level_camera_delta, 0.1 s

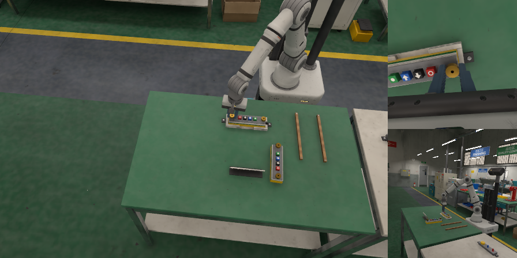R 194 1151 840, 0 100 0, -98 0 21, 23. Base. Camera 1206, 0 83 55, 100 0 0

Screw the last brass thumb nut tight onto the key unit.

R500500500500542500510 B500500500
